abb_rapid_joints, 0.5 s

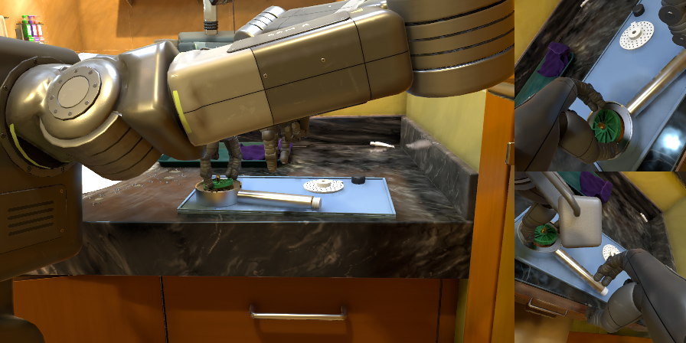R joints -29 107 50 136 77 -64 55, 419 -260 117, -1 0 -100, 99 17 -1, 41, tips 15 19 124, 24 75 125, 6 75 125, -10 40 65, -21 39 59. L joints 104 4 -93 98 57 -83 87, 484 -117 56, 0 0 -100, -98 19 0, 55, tips 16 -11 124, 24 -78 125, 7 -82 125, -10 -43 56, -22 -41 51. Torso joints 175. Base. Camera -316 -556 322, 88 40 -27, 40 -92 -4
T_ROB_R: MoveAbsJ [-29.0,106.6,50.2,135.7,76.7,-64.2,54.8], vmax, fine, tool0;
T_ROB_R: g_MoveTo 40.6;
T_ROB_R: Set_thumb [15.1,19.4,124.1];
T_ROB_R: Set_index [23.7,74.8,125.2];
T_ROB_R: Set_middle [6.3,75.2,125.1];
T_ROB_R: Set_ring [-9.6,40.1,65.3];
T_ROB_R: Set_little [-21.3,39.1,58.7];
T_ROB_L: MoveAbsJ [103.9,3.7,-92.6,98.3,56.5,-83.4,86.6], vmax, fine, tool0;
T_ROB_L: g_MoveTo 54.7;
T_ROB_L: Set_thumb [15.7,-10.5,124.5];
T_ROB_L: Set_index [23.8,-78.1,125.2];
T_ROB_L: Set_middle [6.6,-82.2,125.3];
T_ROB_L: Set_ring [-10.3,-43.0,56.1];
T_ROB_L: Set_little [-21.9,-41.4,51.1];
Set_torso [175.0];
Set_base [0.0,0.0,0.0];

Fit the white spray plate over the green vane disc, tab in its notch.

T_ROB_R: MoveAbsJ [-40.7,121.7,51.1,116.0,76.9,-51.7,51.7], vmax, fine, tool0;
T_ROB_R: g_MoveTo 42.2;
T_ROB_R: Set_thumb [14.8,18.3,124.3];
T_ROB_R: Set_index [23.8,75.7,125.5];
T_ROB_R: Set_middle [6.3,75.7,125.3];
T_ROB_R: Set_ring [-9.6,40.1,66.5];
T_ROB_R: Set_little [-21.3,39.1,60.0];
T_ROB_L: MoveAbsJ [108.3,14.1,-88.2,106.1,62.3,-85.5,82.2], vmax, fine, tool0;
T_ROB_L: g_MoveTo 60.4;
T_ROB_L: Set_thumb [14.7,-9.3,124.5];
T_ROB_L: Set_index [23.8,-84.1,125.2];
T_ROB_L: Set_middle [6.6,-83.6,125.3];
T_ROB_L: Set_ring [-10.3,-39.3,61.4];
T_ROB_L: Set_little [-21.0,-39.1,56.3];
Set_base [0.1,0.1,0.0];
